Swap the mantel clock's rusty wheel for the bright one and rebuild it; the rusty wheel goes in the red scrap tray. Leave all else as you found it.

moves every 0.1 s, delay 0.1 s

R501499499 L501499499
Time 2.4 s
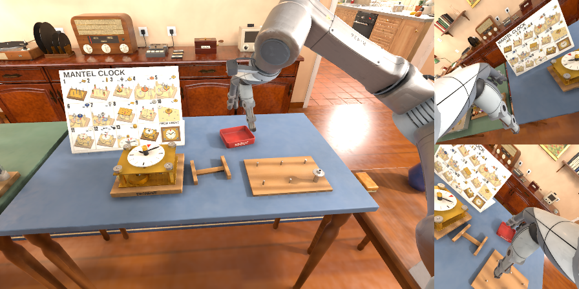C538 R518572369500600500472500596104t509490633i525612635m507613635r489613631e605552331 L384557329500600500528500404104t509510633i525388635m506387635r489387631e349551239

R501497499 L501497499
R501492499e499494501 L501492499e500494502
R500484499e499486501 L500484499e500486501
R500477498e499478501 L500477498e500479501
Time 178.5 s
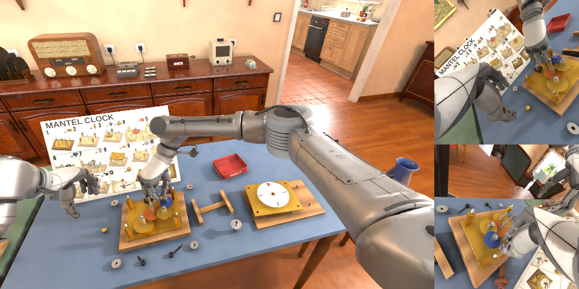C538 R454643360498600497433497426001t516537634i518560636m507547580r489543571e543568343 L412622338500600500493500400060t512488634i525411636m506411636r489411631e356534252

R502476500t501505500i500498499
R502475500t501505500e501486501
R501478499t501505500i499502500e498486501
R501485499i500502500
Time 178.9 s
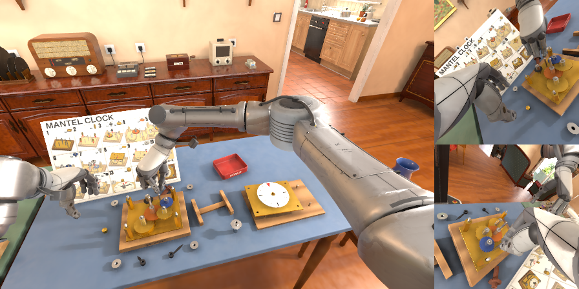C538 R454634360498600498433497426000t517541635i518555635m507547580r489543571e545564344 L412623338500600500493500400060t512488634i525411636m506411636r489411631e356534252

Rt500503499i500498499
Rm500500499
Rt500502499i500499500
Rt501508498i501496499
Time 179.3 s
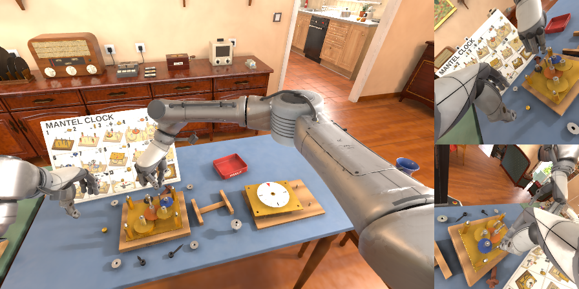C538 R454631360498600498433497426000t517541635i518553635m507547580r489543571e545561344 L412622338500600500493500400060t512488634i525411636m506411636r489411631e356534252

Rt501510497i501494498m500500498r500500498
Rt502520493i503483493m500500496r500500497
Rt502517493i503484493r500500497
Rt502516494i503485494m500500497r500500497
Rt502518493i503483493m500500497r500500497
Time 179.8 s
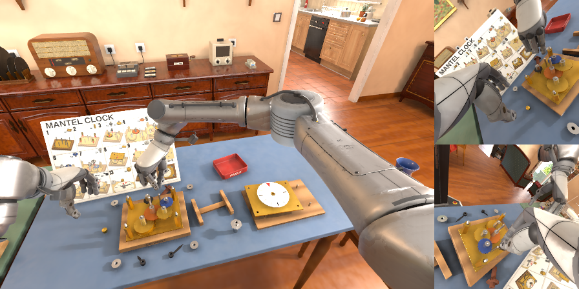C538 R454631360498600497433497426000t517543634i518554635m507547576r489543568e545561344 L412622338500600500493500400060t512488634i525411636m506411636r489411631e356534252

R501499504500506499500t502517493i502484493
R502498516499523496500t499504497i496496497m500500501r500500501
R503497526498539494500t497487500i497514501m500500505r500500504e512486502
R503497531497546494500t496479500i497525500m500500506r500500506e512480502
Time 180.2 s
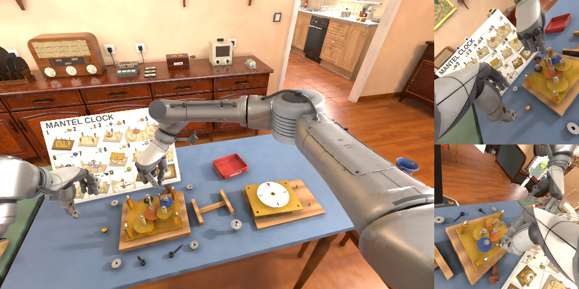C538 R454631363500600497424498435000t517543634i519554635m507547574r489543566e547560345 L412622338500600500493500400060t512488634i525411636m506411636r489411631e356534252

R503498532496547494500m500500505e506479501
R503499532495547495500m500500502e500479501
R503502530494547496500e494474499
R504512525493547497500
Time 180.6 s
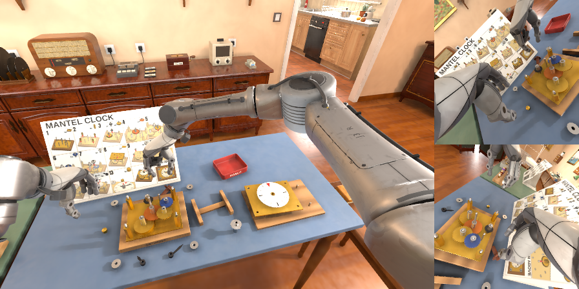C538 R455631376506599488400505496023t514523634i516578635m507547580r489543571e550550345 L412622338500600500493500400060t512488634i525411636m506411636r489411631e356534252

R504521517494544498500
R503528506496533499500
R503529499498521500500
R503526496e479501497
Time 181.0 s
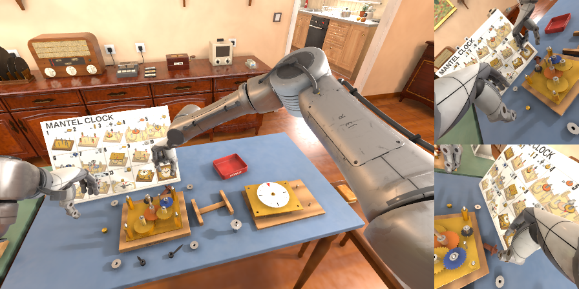C538 R456639383499597476415511551025t514522634i516579635m507547580r489543572e543541343 L412622338500600500493500400060t512488634i525411636m506411636r489411631e356534252

R502519497e485506498
R502510498e492508500
Re500506500
hold
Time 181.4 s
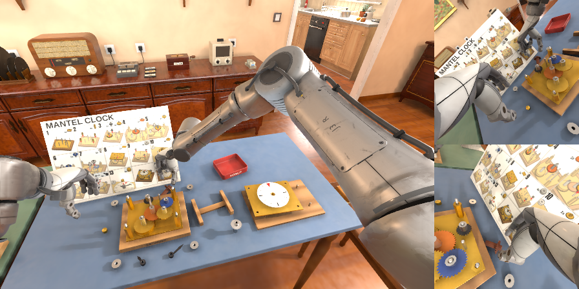C538 R456648382497597476419512558025t514522634i516579635m507547580r489543572e537540342 L412623338500600500493500400060t512488634i525411636m506411636r489411631e356534252

hold
hold
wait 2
R501499498
R501499497
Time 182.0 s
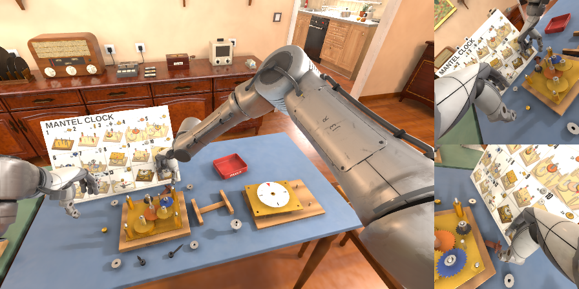C538 R456647382497597476419512558025t514522634i516579635m507547580r489543572e537540342 L412622338500600500493500400060t512488634i525411636m506411636r489411631e356534252

hold
hold
hold
R501509495500499500500
R500518492500498500500
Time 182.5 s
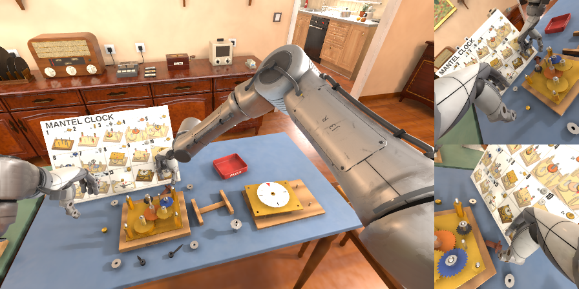C538 R456647382497597476419512558025t514522634i516579635m507547580r489543572e537540342 L412622338500600500493500400060t512488634i525411636m506411636r489411631e356534252

R500521491500498500500
R501516494
R501509496
hold
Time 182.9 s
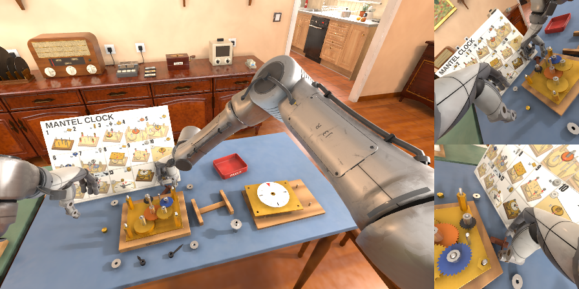C538 R456655379498597476418512556025t514522634i516579635m507547580r489543572e535545342 L412622338500600500493500400060t512488634i525411636m506411636r489411631e356534252

hold
hold
Rt500503500i500497500
Rt501505500i500495500
hold
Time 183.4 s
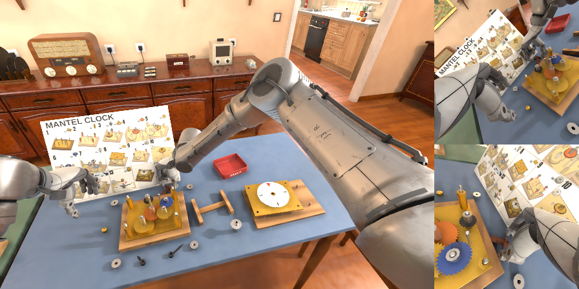C538 R456656379498597476418512556022t514524634i516578635m507547580r489543572e534545342 L412622338500600500493500400060t512488634i525411636m506411636r489411631e356534252

Rt501504500i500495500
Ri500497499
Rt500509498i501490498m500500498r500500497
Rt501516496i502484496m500500496
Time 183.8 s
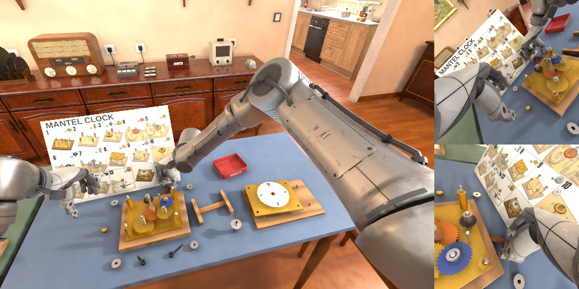C538 R456656379498597476418512556018t515526634i516575635m507547580r489543572e534545342 L412622338500600500493500400060t512488634i525411636m506411636r489411631e356534252

Rt501518495i502483495r500500497
R501497498t501516496i502485496m500500497r500500497
R502495499t500507499i501494499m500500497r500500497
R502492500t499501500i500499500m500500497r500500497
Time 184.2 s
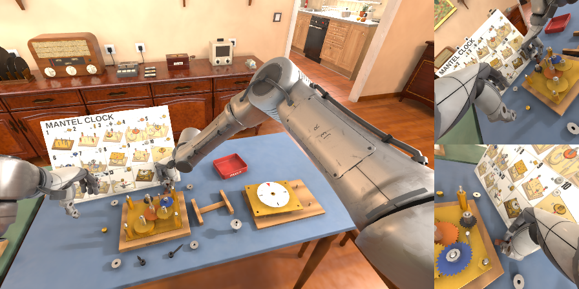C538 R456655380498597476418512556000t517542631i518560631m507547575r489544567e534545342 L412622338500600500493500400060t512488634i525411636m506411636r489411631e356534252

R502489501500499500500t498495502i499505502m500500497r500501497
R502484502t499497502i499503502m500500497r500501497
R502479502t498492503i498509503m500500507r500500507
R501474501t499498502i499504502e505489500
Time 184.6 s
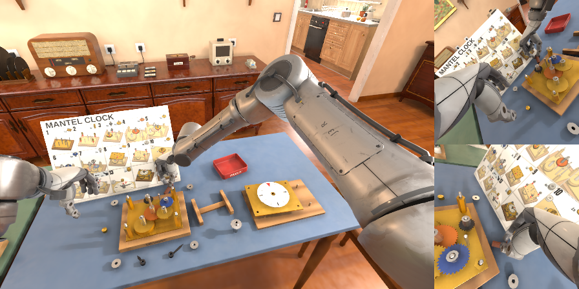C538 R456650381498597476418512556000t517539633i518562633m507547572r489544564e538544343 L412622338500600500493500400060t512488634i525411636m506411636r489411631e356534252

R501471499t500501501i500501501e505485499
R501468498i500498501e507484499
R501471498t501505500i500497500e509488499
R501481498t501504500i500496500e505495500
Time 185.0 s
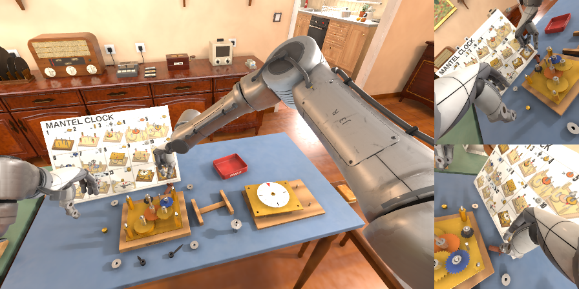C538 R456639381498597476418512556001t517539634i517565635m507547580r489544572e540537342 L412622338500600500493500400060t512488634i525411636m506411636r489411631e356534252

Ri501495500e503503501
Rt501504500
Ri500496500
Rt500503500i500495500
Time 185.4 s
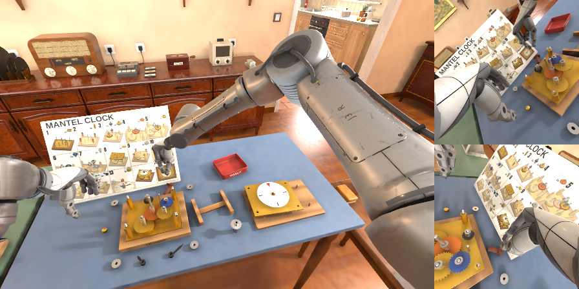C538 R456636381498597476418512555000t517543634i518560636m507547580r489544572e542534342 L412622338500600500493500400060t512488634i525411636m506411636r489411631e356534252

Rt500501500
Rt500507498i501492497m500500499r500500499
Rt502515495i503485494m500500497r500500497
R501500499501500500500t502518494i503483493
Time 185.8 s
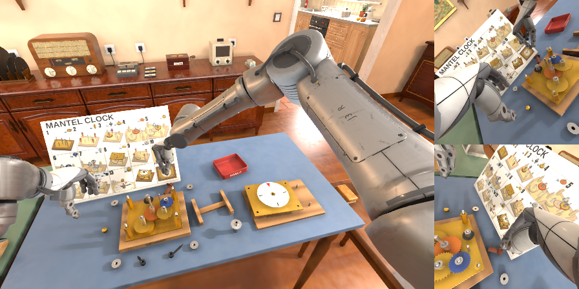C538 R456636381498597476418512555000t517544634i518556636m507547579r489544571e542534342 L412622338500600500493500400060t512488634i525411636m506411636r489411631e356534252

R501506497504498500500t501510496i502491496
R500514496507496500500t498494499i499505499m500500502r500500501
R500519493508494499500t497484500i498515500m500500503r500500502e486504498
R500519492508493499500t497484500i498515500e514530508
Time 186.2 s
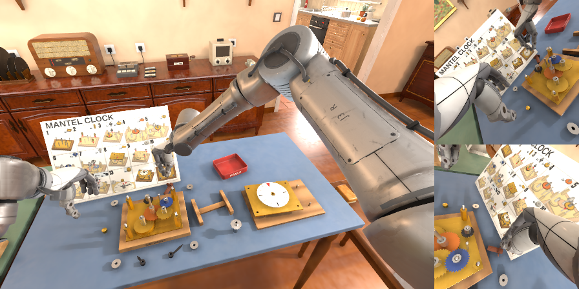C538 R456640381499598482416509553000t517543634i518558635m507547578r489544570e538532341 L412622338500600500493500400060t512488634i525411636m506411636r489411631e356534252

R502527493510493500500e534553513
R504535495513492501500e533564510 Le501502503
R503534495510494501500
R502526497
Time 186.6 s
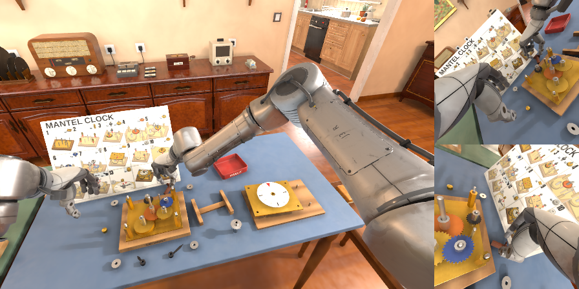C538 R456652379502600497410503544014t515529634i516572635m507547580r489544571e546548344 L412622338500600500493500400060t512488634i525411636m506411636r489411631e356534252

R501514499
R501506499
hold
R501499499
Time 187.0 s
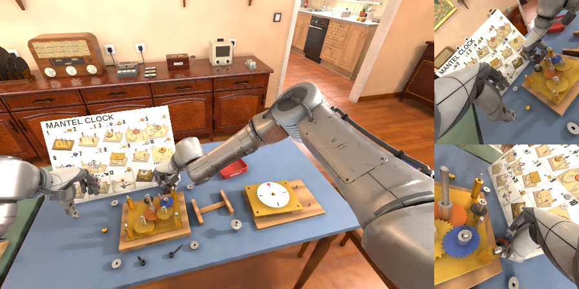C538 R456658379502600499410502543015t515529634i516572635m507547580r489544571e549558345 L412622338500600500493500400060t512488634i525411636m506411636r489411631e356534252

hold
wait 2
Rt501504500i500497500
Ri500496500
Rt501504500
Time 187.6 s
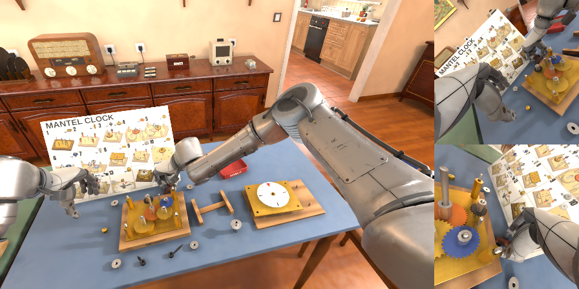C538 R456658379501600499410502543014t515529634i516572635m507547580r489544571e549558345 L412622338500600500493500400060t512488634i525411636m506411636r489411631e356534252

Rt500503500i500496500
Rt500503500i500496500
Ri500496500
Rt500503500i500496500
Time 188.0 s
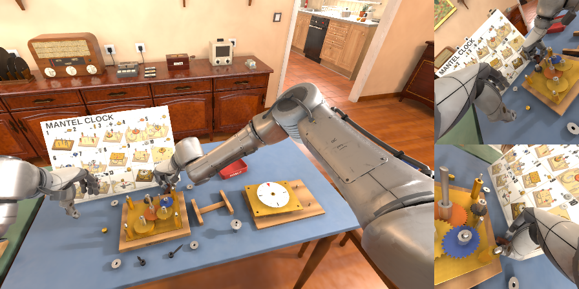C538 R456658379501600499410502543006t516534634i517567635m507547580r489544571e549558345 L412622338500600500493500400060t512488634i525411636m506411636r489411631e356534252

R501497499t500503500i500496500
R501495499t500499500i500499500
R501491499t500504499i501495498
R501488500t501509497i502491496m500500497r500500497
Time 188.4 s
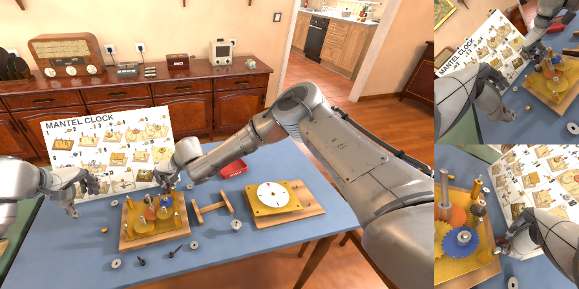C538 R456657379501600499410502544004t516535634i517564636m507547580r489544571e549558345 L412622338500600500493500400060t512488634i525411636m506411636r489411631e356534252

R501483501t501513496i502489496
R501479501t501512496m500500496r500500497
R501472501t501512496m500500497r500500497
R502468500t501511497m500500497r500500497
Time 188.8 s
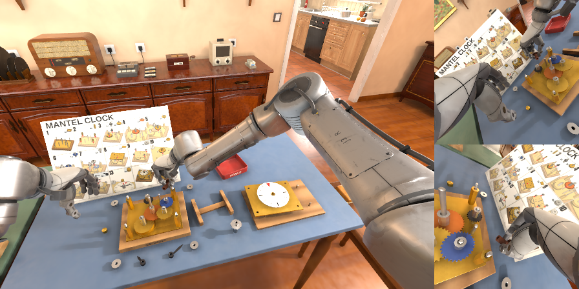C538 R456650380501600499410501543002t516537634i518562635m507547577r489544568e549552345 L412622338500600500493500400060t512488634i525411636m506411636r489411631e356534252

R502467499t500510497m500500497r500500497e494464496
R501470498t501510497m500500497r500501497
R501481499
Rt501511497m500500497r500501497
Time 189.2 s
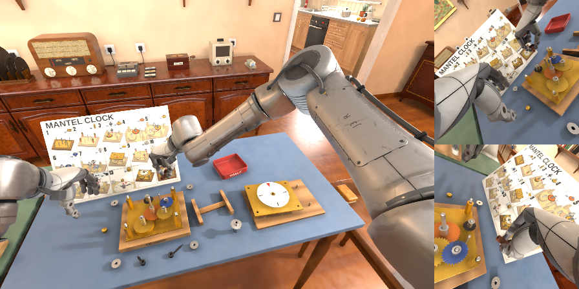C538 R456638380501600499410501544002t516537634i518562635m507548573r489544564e549539344 L412622338500600500493500400060t512488634i525411636m506411636r489411631e356534252

hold
Rt501511497m500500497r500501498
hold
Rt501510497m500501498r500501499
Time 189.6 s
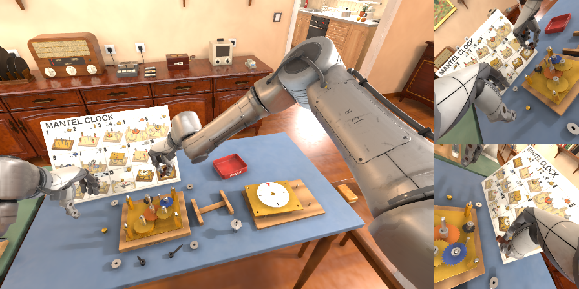C538 R456636380501600499410502543002t516537634i518562635m507548570r489546561e548537343 L412622338500600500493500400060t512488634i525411636m506411636r489411631e356534252

hold
hold
R516498506500502500500
R532497514501504501500
R545499520501506501500
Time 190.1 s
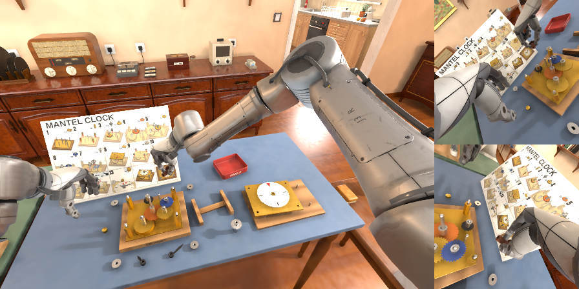C538 R460636382502600499411502545002t516537634i518562635m507549568r489546560e550537344 L412622338500600500493500400060t512488634i525411636m506411636r489411631e356534252

R550502521500507501500
R551503523500507501500
R551504523501507501500
R551504524501508501500e530504496
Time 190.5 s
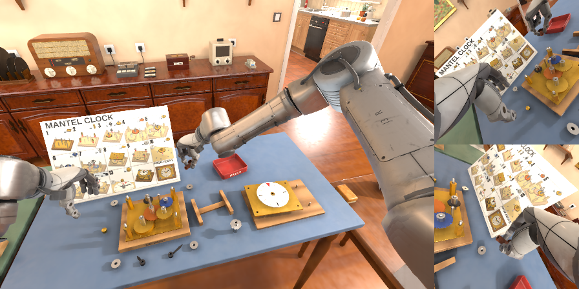C538 R479637392500600500415500553002t516537634i518562635m507549568r489546560e565539343 L412622338500600500493500400060t512488634i525411636m506411636r489411631e356534252

R551504523501508501500e524501496
R551503523501508501500e523500495
R550504523501507501500e521502495
R547505521500507501500e517504496
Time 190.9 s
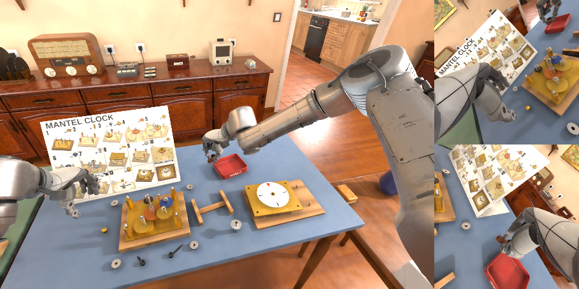C538 R500639402498600502422498563002t516537634i518562635m507549568r489546560e579540341 L412622338500600500493500400060t512488634i525411636m506411636r489411631e356534252

R542507519500506500500
R529512513501505500500
R516516507501504500500
R507511502
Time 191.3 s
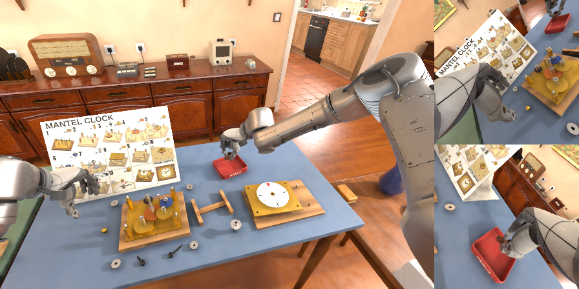C538 R515643409497600502427497569002t516537634i518562635m507549568r489546560e586542339 L412622338500600500493500400060t512488634i525411636m506411636r489411631e355534252

R502503500
hold
hold
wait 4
R499499498
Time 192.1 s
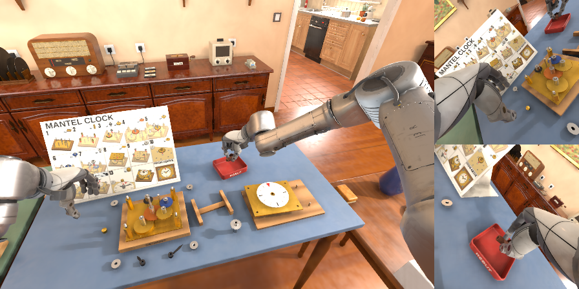C538 R516645410498600502428497570002t516537634i518562635m507549568r489546560e588546339 L412622338500600500493500400060t512488634i525411636m506411636r489411631e356534252

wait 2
R500499499
hold
R500500499
R501507498
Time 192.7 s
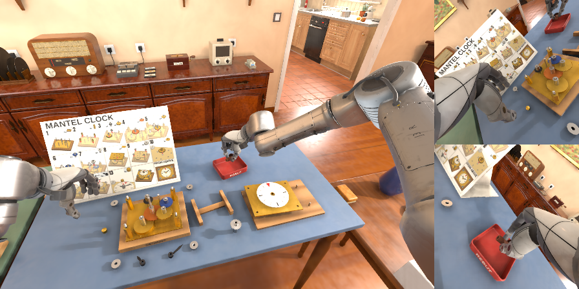C538 R515645410498600502428497569002t516537634i518562635m507549568r489546560e587546339 L412622338500600500493500400060t512488634i525411636m506411636r489411631e356534252

R501515498t502511496i501491497
R501520499
R501519499
R501516499
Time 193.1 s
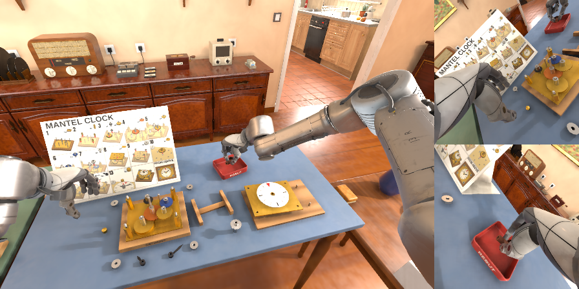C538 R516650410498600502428497570002t516537633i517563635m507549568r489546560e587551339 L412622338500600500493500400060t512488634i525411636m506411636r489411631e356534252

R500511499
R500506499
R501503498
hold
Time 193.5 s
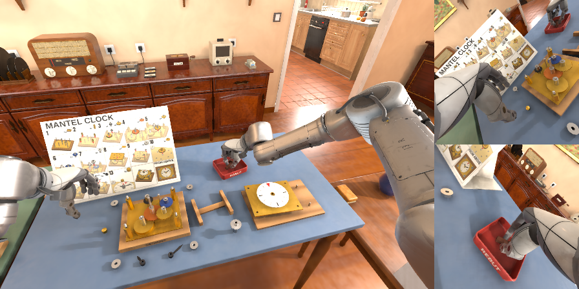C538 R516656410498600502428497569002t517538633i517563635m507549568r489546560e587556340 L412622338500600500493500400060t512488634i525411636m506411636r489411631e356534252

hold
Rt501508498i501492498
Rt500503499i500497499
Rt500499500i500500499
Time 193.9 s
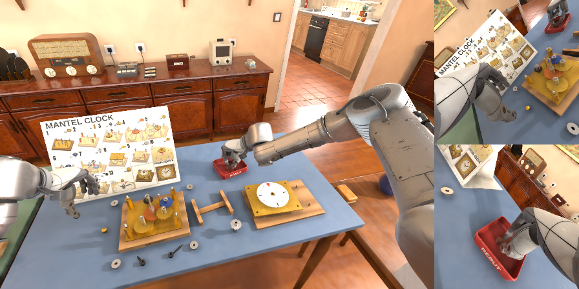C538 R516656410498600502428497569002t517538633i517563635m507549568r489546560e587557339 L412622338500600500493500400060t512488634i525411636m506411636r489411631e356534252

Ri500501500
Rt500499500i500501500
Ri500501500
Rt500497500i500503500
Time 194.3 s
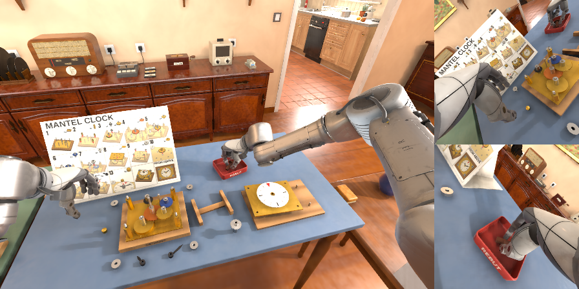C538 R516656410498600502428497569005t516536633i517565635m507549568r489546560e587557339 L412622338500600500493500400060t512488634i525411636m506411636r489411631e356534252

R500498499t499494500i499507500m500499503r500499503
R500496499t499493500i499507500m500498505r500498506
R500493498m499499508r500497507
R500487498t500498501r500498507
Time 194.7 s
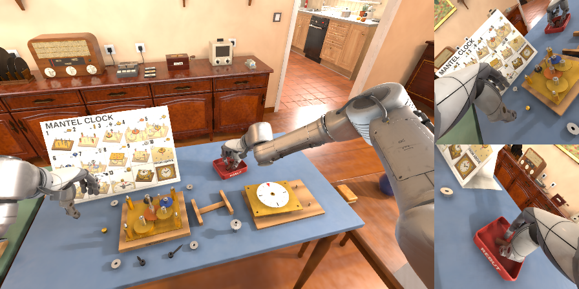C538 R516656410498600502428497569012t515531633i516570635m507547571r489545563e587556339 L412622338500600500493500400060t512488634i525411636m506411636r489411631e356534252

R501482498i500501501m500501504
R501477498m500500502r500500503
R500475495m500500502
R500477481500498500500m500500502
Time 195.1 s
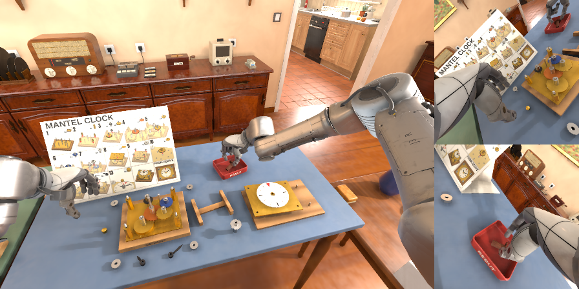C538 R516649410498600503428496570016t515528634i516574636m507547577r489543570e588550339 L412622338500600500493500400060t512488634i525411636m506411636r489411631e356534252

R501484463500495500500m500500502r500500501
R502491449500493500500m500500502
R502495442499492500500e528498486
R501497438499491500500
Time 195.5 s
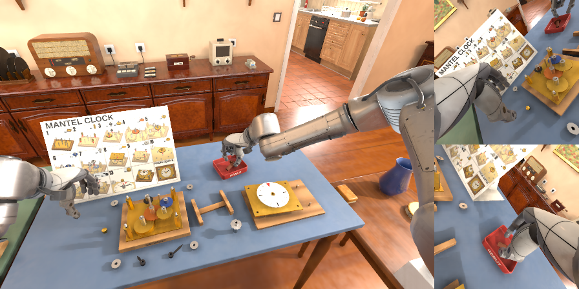C538 R516642398498600503424496565015t515529634i516573636m507547579r489543571e598547334 L412622338500600500493500400060t512488634i525411636m506411636r489411631e356534252

R500497437499490501500
R501497437499490501500
R501497438499491500500
R501497438499491500500
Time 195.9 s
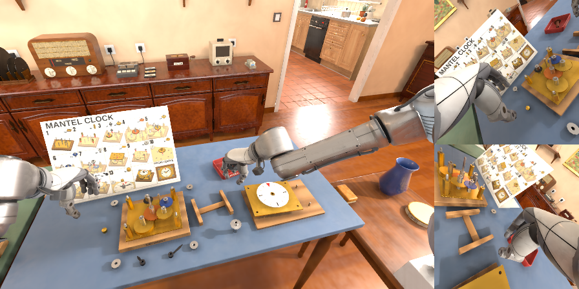C538 R516640372497600503417495555015t515529634i516573636m507547580r489543571e611548327 L412622338500600500493500400060t512488634i525411636m506411636r489411631e356534252

R501497440499491500500e514499489
R501499446498492500500e512501491
R501501453498493500500e508504493
R500506466499495500500e505508496 Le502497503
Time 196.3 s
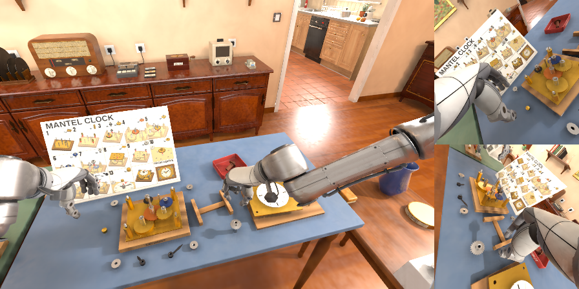C538 R516639349497600503411496545015t515529634i516573636m507547580r489543571e618549322 L412622338500600500493500400060t512488634i525411636m506411636r489411631e355534252

R500510478
R500508489
R500504496499499500500
R500500499
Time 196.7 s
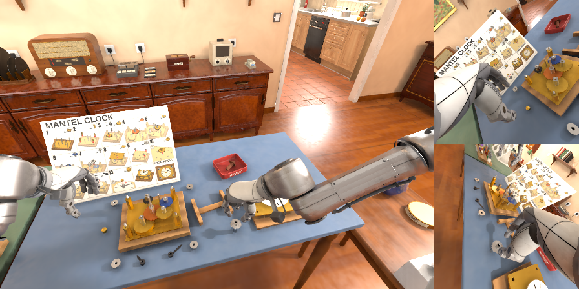C538 R516642339497600502409496541015t515529634i516573636m507547580r489543571e620553320 L412622338500600500493500400060t512488634i525411636m506411636r489411631e356533253

hold
hold
hold
Rt500498500i500502500
R500502499t499494500i500506500
